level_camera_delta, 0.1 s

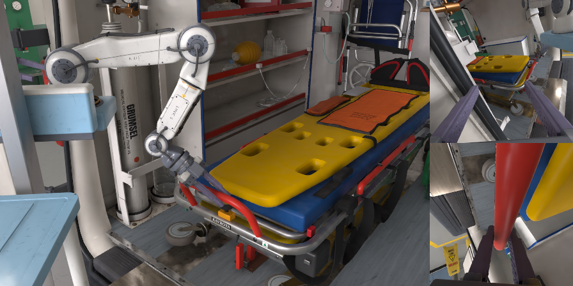R 12 569 945, 73 67 -15, 58 -48 66, 23. L -621 272 1310, 97 24 -8, -14 21 -97, 80. Camera 985, -1 39 92, 100 2 0

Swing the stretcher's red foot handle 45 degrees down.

R479522477503500497477 L500500500
